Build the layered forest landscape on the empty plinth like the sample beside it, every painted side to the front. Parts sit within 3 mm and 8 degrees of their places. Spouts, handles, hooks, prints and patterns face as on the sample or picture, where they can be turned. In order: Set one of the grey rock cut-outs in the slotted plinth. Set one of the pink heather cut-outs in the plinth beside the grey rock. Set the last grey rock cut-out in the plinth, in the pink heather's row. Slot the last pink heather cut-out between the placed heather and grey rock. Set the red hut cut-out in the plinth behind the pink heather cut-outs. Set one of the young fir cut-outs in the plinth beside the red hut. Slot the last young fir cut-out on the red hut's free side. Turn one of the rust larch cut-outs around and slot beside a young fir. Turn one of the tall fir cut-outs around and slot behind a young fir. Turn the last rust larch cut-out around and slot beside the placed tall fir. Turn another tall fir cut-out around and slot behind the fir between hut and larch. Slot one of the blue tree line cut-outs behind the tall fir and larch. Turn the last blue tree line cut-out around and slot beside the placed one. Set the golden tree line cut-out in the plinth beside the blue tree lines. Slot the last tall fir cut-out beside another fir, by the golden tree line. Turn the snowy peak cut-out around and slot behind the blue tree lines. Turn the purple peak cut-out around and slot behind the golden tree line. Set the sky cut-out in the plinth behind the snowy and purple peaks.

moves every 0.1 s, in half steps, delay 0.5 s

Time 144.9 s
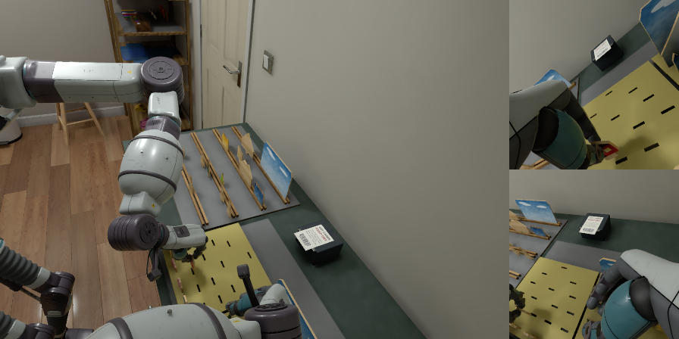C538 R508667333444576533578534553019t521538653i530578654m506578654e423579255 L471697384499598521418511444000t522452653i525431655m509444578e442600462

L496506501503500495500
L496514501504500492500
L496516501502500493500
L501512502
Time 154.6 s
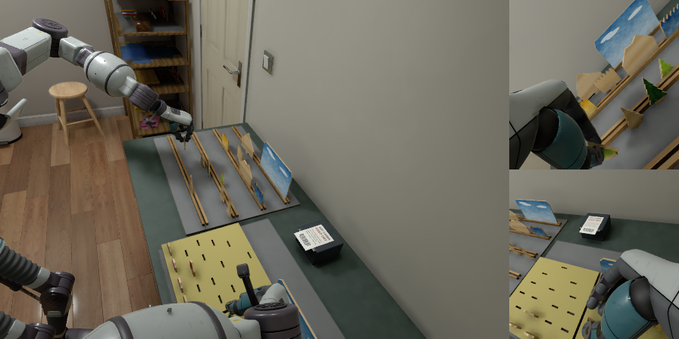C538 R508667333444576533578534553019t521538653i530578654m506578654e423579256 L441689529506598520405512472000t521454653i525433655m509446583e312606558

L539498370500490500500
L534500368501490502500e662490443
L529502365501492502500e659490432
L526500362500492500500e653494421
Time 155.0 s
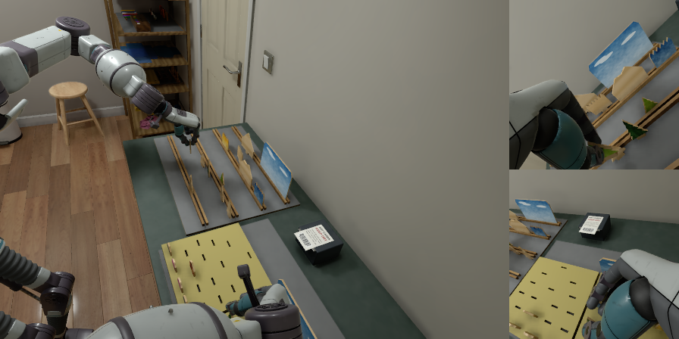C538 R508667333444576533577535553019t521538653i530578654m506578654e423579256 L452680506505598520407512465000t521454653i525433655m509445580e337603558

L522500361500490500500e648502410
L517500361500490500500e640506400
L514500357500492500500e632510387
L509498355500492500500e624514380
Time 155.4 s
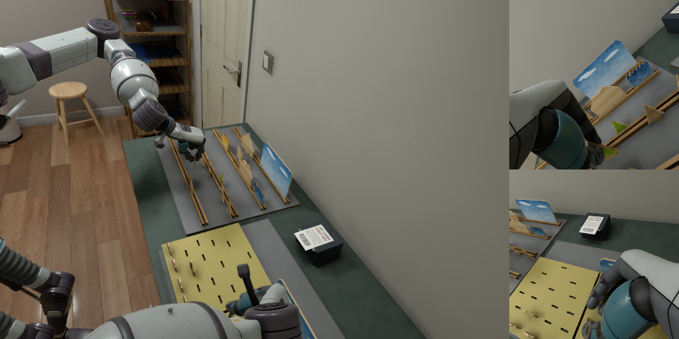C538 R508667333444576533577535553019t521538653i530578654m506578654e423579256 L459680479504598521409512459000t521454653i525433655m509444578e369600550

L505500354501490502500e615520372
L501506355501492502500e606500362
L498512358500492500500e598458346
L495534378500494500500e581448351
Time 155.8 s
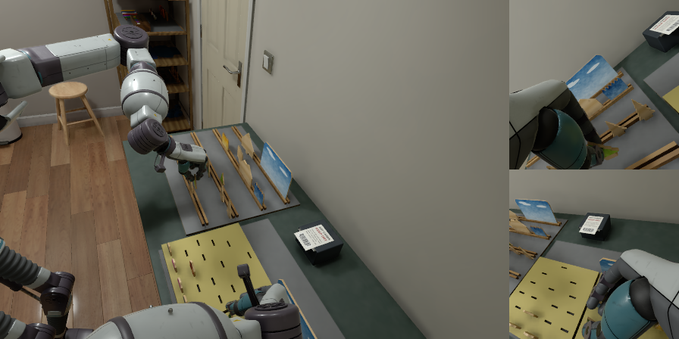C538 R508667333444576533577535553019t521538653i530578654m506578654e423579256 L464681452502598521412512453000t521454653i525433655m509444578e399599532

L495558403500494500500e560468370
L495574439500496500500e540484400
L499574469e524502436
L499562490e512518471
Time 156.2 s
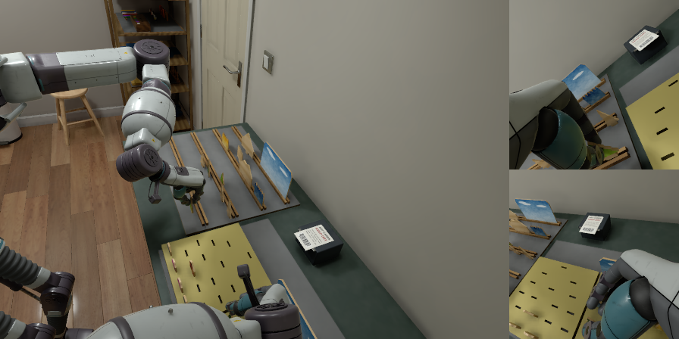C538 R508667333444576533577535553019t521538653i530578654m506578654e423579256 L465681422500598521415512448000t521454653i525433655m509444578e423602506

L497538499
L500516500
hold
hold
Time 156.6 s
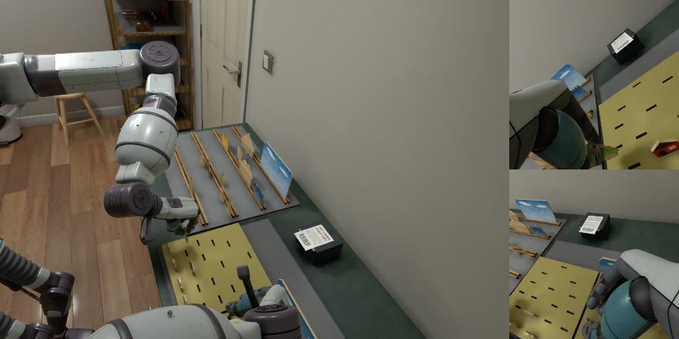C538 R508667332444576533578534553019t521538653i530578654m506578654e423578256 L464691401500598522418512445000t521454653i525433655m509444578e437594479

hold
hold
L503506503498498501500
L503510503
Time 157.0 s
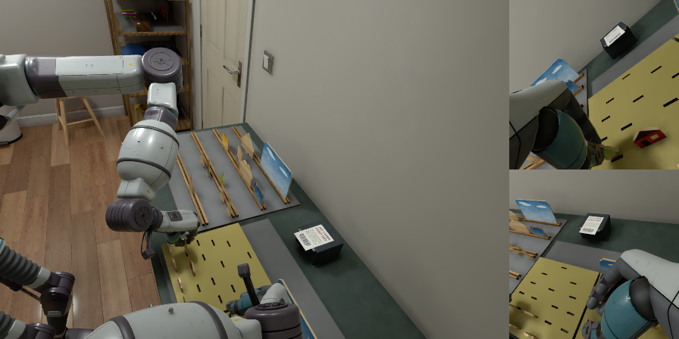C538 R508667333444576533578534553019t521538653i530578654m506578654e423579256 L464700400500598522418512444000t521454653i525433655m509444578e438597475

L503514501499498503500
L500512500
L500512500
L500512500
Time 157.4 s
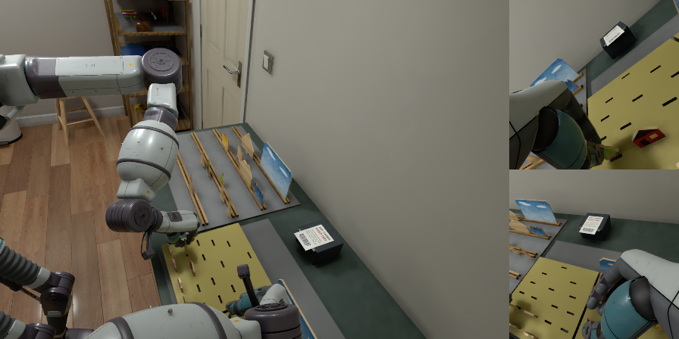C538 R508667333444576533578534553019t521538653i530578654m506578654e423579256 L464700400500598521418512444000t521454653i525433655m509444578e438598475

L500516500
L500518500
L500512500
L500504500
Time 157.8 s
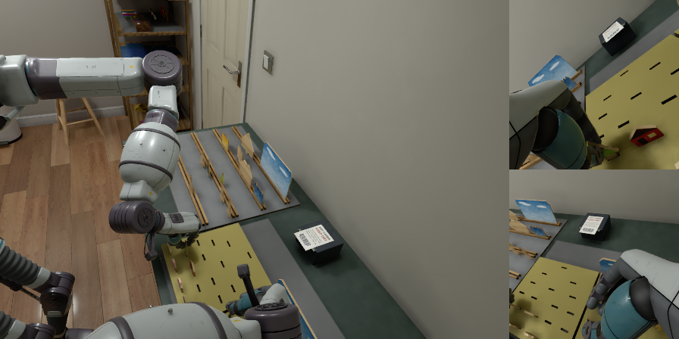C538 R508667333444576533578534553019t521538653i530578654m506578654e423579256 L464703400498598520418511443000t521454653i525433655m509444578e438600475

hold
hold
Lt501496499i501504499
Lt500499500i500501500
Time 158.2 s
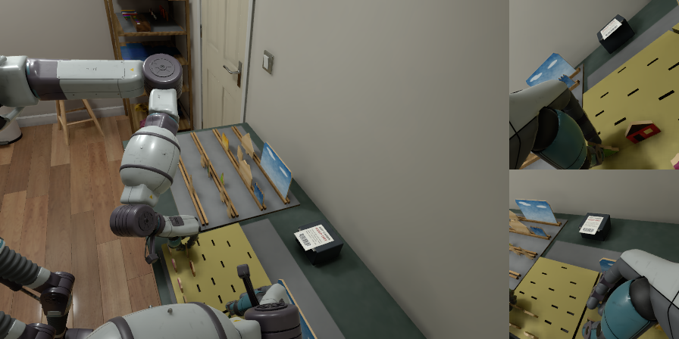C538 R508667333444576533578534553019t521538653i530578654m506578654e423579256 L464706400498598521418511443000t521454653i525433655m509444578e438602475

Lt500501500i500499500
Lt500501500
Lt500501500i500499500
Lt500501500i500499500
Lt500505500i499495500m500500501
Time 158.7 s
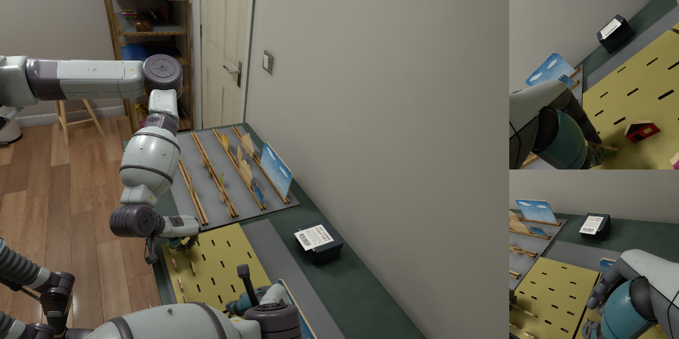C538 R508667333444576533578534553019t521538653i530578654m506578654e423579256 L464706400499598520418511443000t521454653i525433655m509444578e438602475

Lt501508500i499490500m500500502
Lm500501509
Lt500503500m500501506
Lm500501509
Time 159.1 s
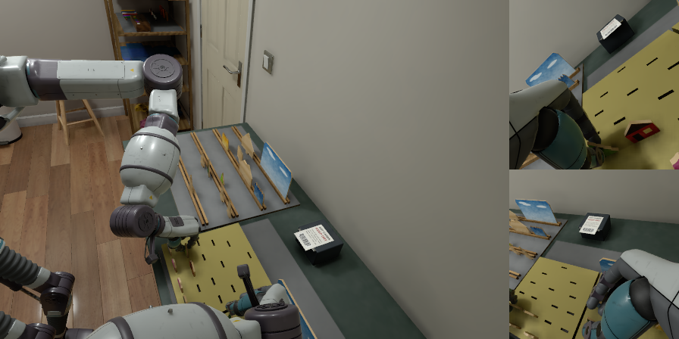C538 R508667333444576533578534553019t521538653i530578654m506578654e423579256 L464706400498598520418511443000t521456653i525431655m509444578e438602475

Lm500500507
L500498500e501492496
L500492500
L502476499m500500501
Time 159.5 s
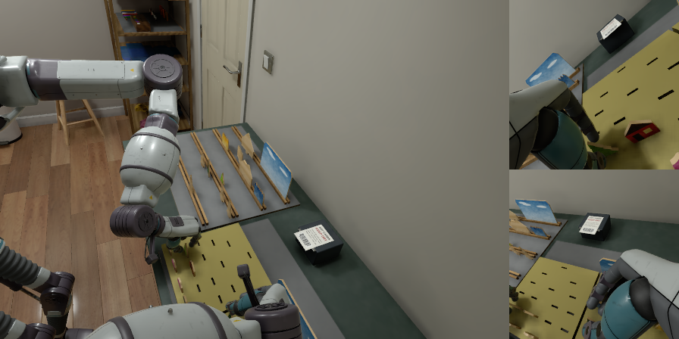C538 R508667333444576533578534553019t521538653i530578654m506578654e423579256 L464706400499598520418511443009t522463653i524422655m509445584e438602475

L501456502
L504444511e493462517
L504444526e487456533
L512456551e479462548
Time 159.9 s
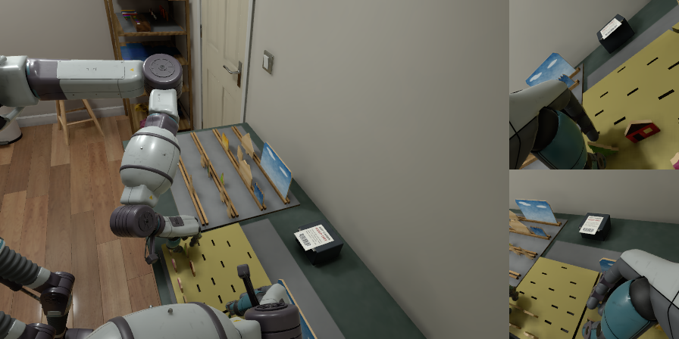C538 R508667333444576533577534553019t521538653i530578654m506578654e423579256 L464706401499598521418511443009t521463653i524421655m509446592e438602475

L519474580500500500500e468470573
L523490606e456476593
L528498623500502500500e445480605
L529500631e438482603
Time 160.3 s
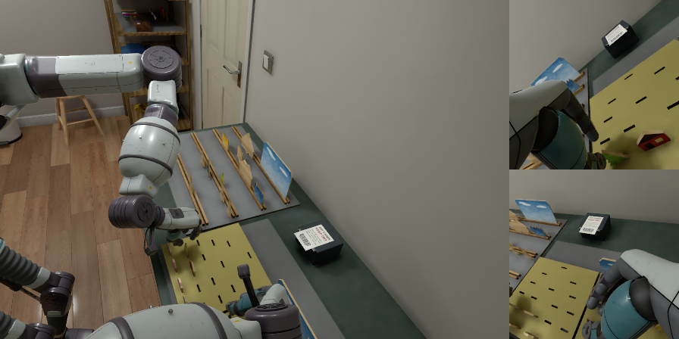C538 R508667333444576533577534553019t521538653i530578654m506578654e423579256 L465697402499598520418511443009t521463653i524421655m509446592e438597477

L529502631e434484602
L530498631e430486597
L529502631e425496595
L531496633501502497500e414520600
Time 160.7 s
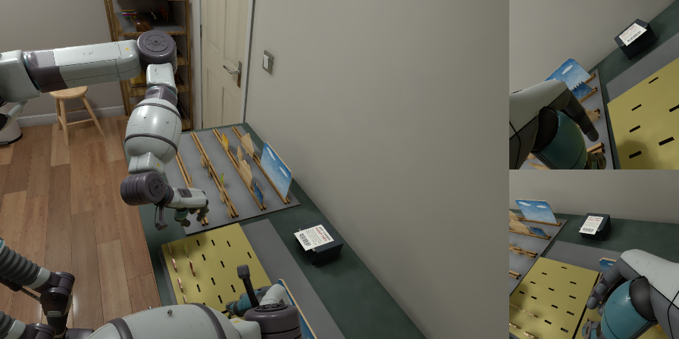C538 R508667333444576533578534553019t521538653i530578654m506578654e423579255 L468692419499598520418511444009t521463653i524421655m509446592e432590491

L529500633e413522592
L527506634
L530498631e416526572
L527500619e420532565
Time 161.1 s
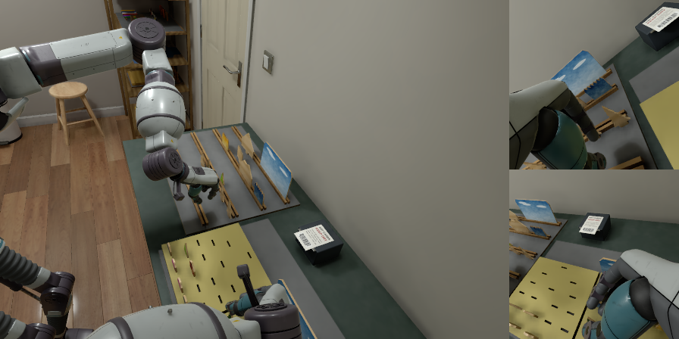C538 R508667333444576533578535553019t521538653i530578654m506578654e423579255 L474693445499598520418510444009t521463653i524421655m509446592e418587511

L523504606e437522547
L518510578e457508530
L511518549
L505520524500502500500
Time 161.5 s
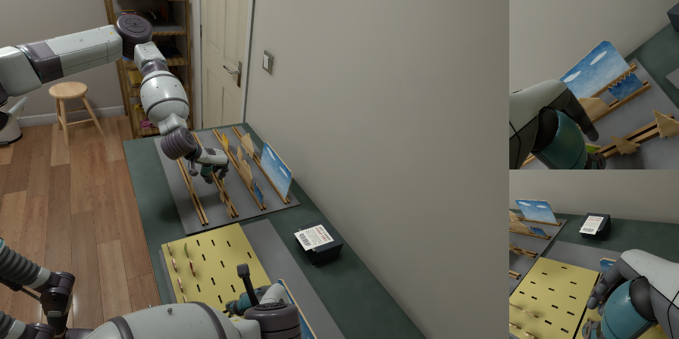C538 R508667333444576533578534553019t521538653i530578654m506578654e423579255 L481692472499598521417511445009t521463653i524421655m509446592e401590530

L502516508
L501508502
hold
hold
